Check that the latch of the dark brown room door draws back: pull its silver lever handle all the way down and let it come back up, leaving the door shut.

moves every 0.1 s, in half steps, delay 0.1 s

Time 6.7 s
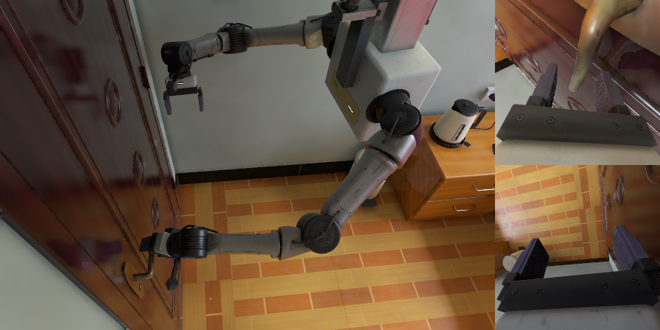C554 R448715461510586450401505489094e485706547 L428749356425563520435425493045e543719358

L486514505
L493506500
hold
hold
L500500500498500501460
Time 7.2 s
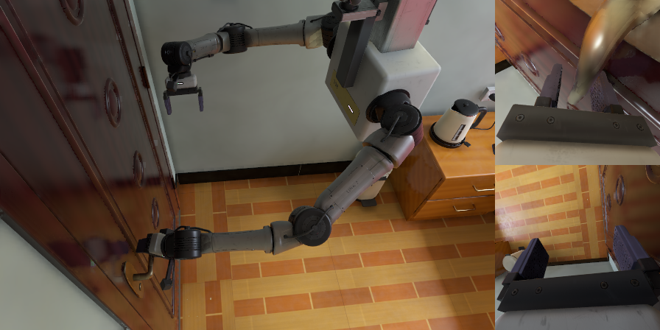C554 R448715461510586450401505489094e485706547 L425751356425563520435425493042e540719361

L500500500500500500460
L501500502500500500460
hold
L500502500500500500466
hold
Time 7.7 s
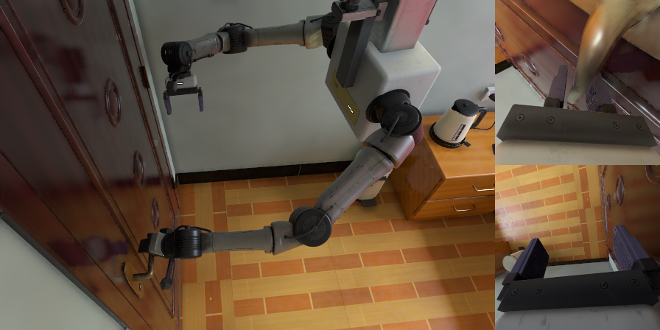C554 R448715461510586450401505489094e485706547 L425751356425563520435424494020e540719361

hold
hold
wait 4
L499508498492498499500
L498516497482498498500
L498522494473498497500
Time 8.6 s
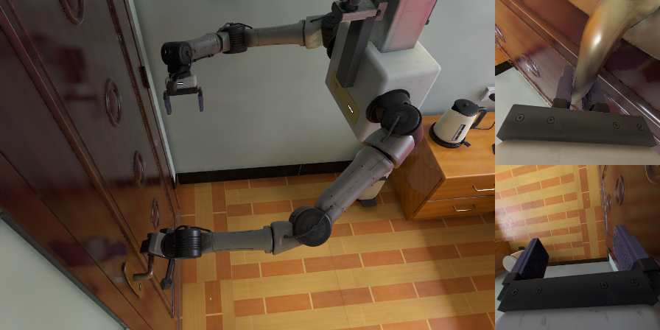C554 R448715461510586450401505489094e485706547 L425752356425565517434425498017e540719361

L497524492469498498500
L496524491466498497500
L495524489466500497500
L496524488466500497500
L495522486466500497500
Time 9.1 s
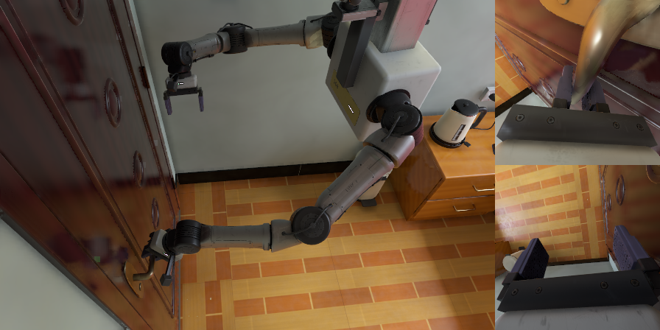C554 R448716461510586450401505489094e485706547 L425759354428569496432429519017e540719361

L497522485466500497500
L496520484468500496500
L496518484469500498500
L497516485472500498500
L496512488476500498500
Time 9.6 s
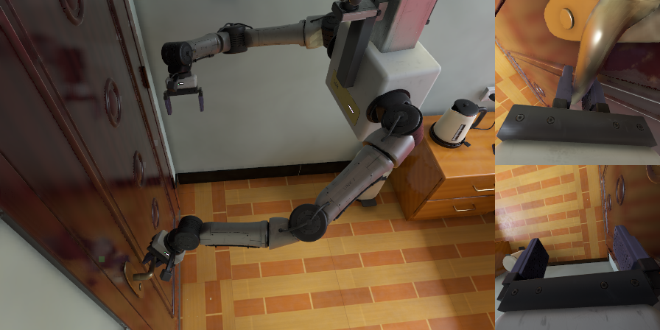C554 R448716461510586450401505489094e485706547 L426764350430567476430440539017e539720363

L496510491482500498500
hold
hold
hold
L495500504508502497500
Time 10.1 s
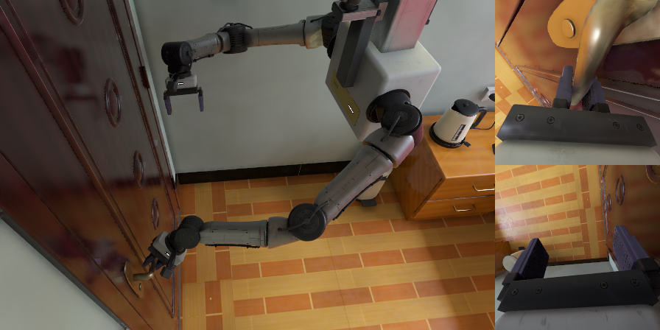C554 R448716461510586450401505489094e485706547 L426765349429564470430443543017e539721363

L494492512522502499500
L491484519533502501500
L491480519536502501500
L493478517537502503500
L492476516538502505500
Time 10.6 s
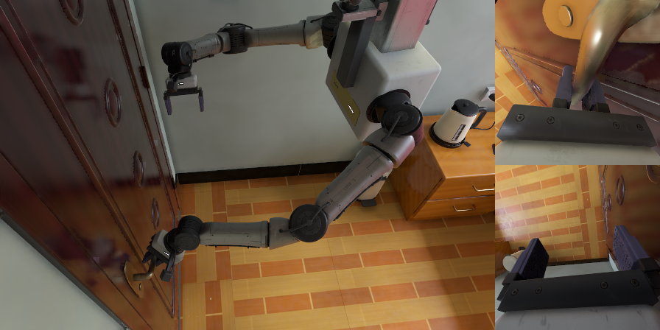C554 R448716461510586450401505489094e485706547 L425761352428568486431433528017e539720362

L493474515538502505500
L492474513538500505500
L493474510537500503500
L493476507534500503500
L494478505530500503500
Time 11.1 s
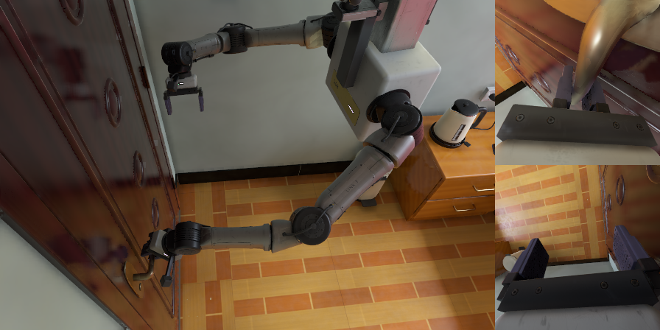C554 R448716461510586450401505489094e485706547 L425754356426567510433426504017e540719361

L492482503522500504500
L493490500514500502500
hold
hold
L494500499
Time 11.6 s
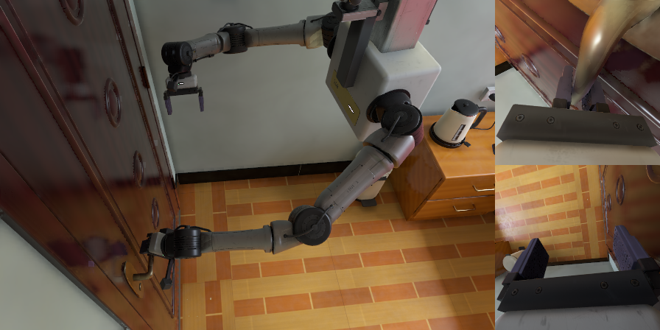C554 R448716461510586450401505489094e485706547 L425751356425564519435425494017e540719361

hold
hold
L494500499501500502515
hold
hold
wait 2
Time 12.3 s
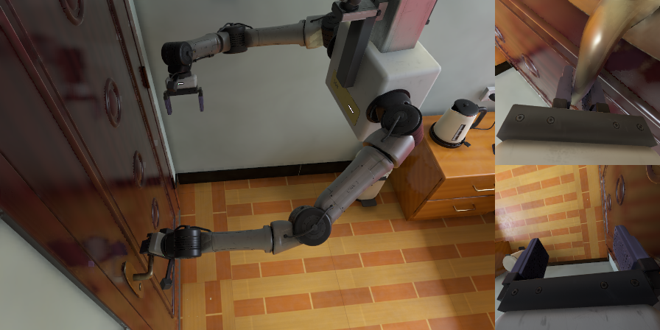C554 R448715461510586450401505489094e485706547 L425752356425563519435424494026e540719361

L497498500500500500500
L503498498500500500518
L515488497
L531478492500500500540
L552466490500500500540
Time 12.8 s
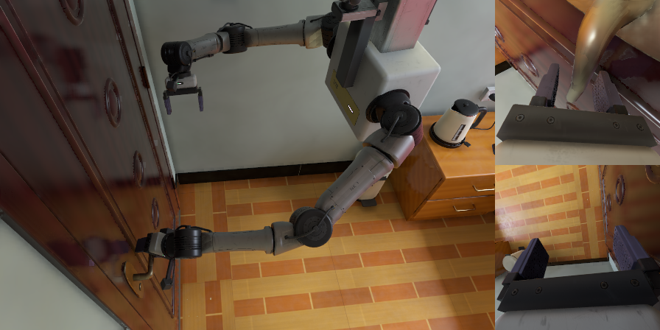C554 R448715461510586450401505489094e485706547 L427749356425563519435424494058e543719358

L568458488500500500536
L579458490
L581462493
L581468496e577486447
L575474498e572482453
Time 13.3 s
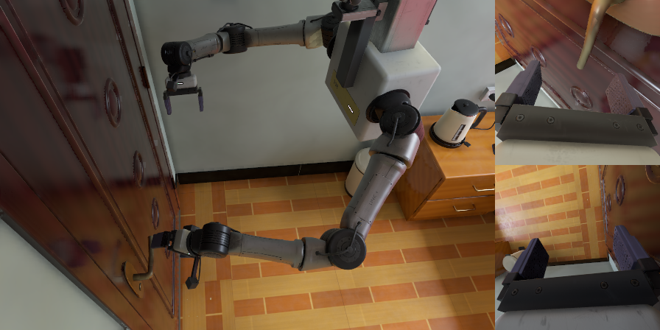C554 R448715461510586450401505489094e485706547 L448739353425563518435424494094e564718342

L563482499
L547488500
L526494501
hold
hold
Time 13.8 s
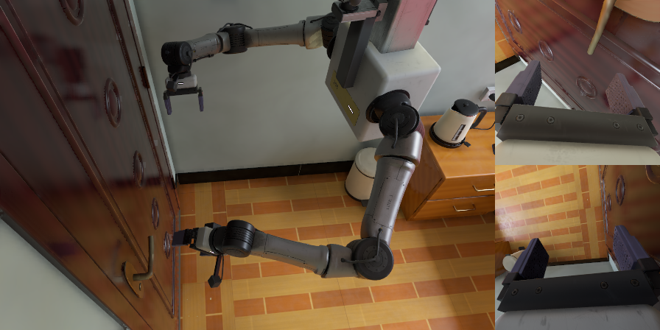C554 R448715461510586450401505489094e485706547 L458736353425563519435424494094e574716336

hold
hold
hold
hold
hold
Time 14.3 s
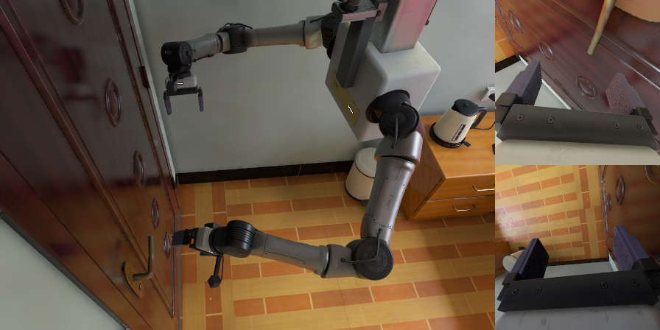C554 R448715461510586450401505489094e485706547 L458736353425563519435424494094e574716336

hold
hold
hold
hold
hold
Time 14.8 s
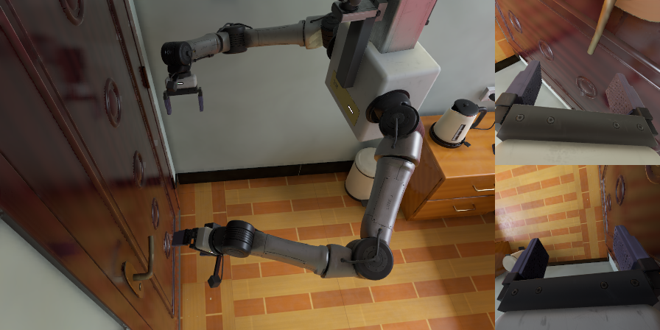C554 R448715461510586450401505489094e485706547 L458736353425563519435424494094e574716336

done
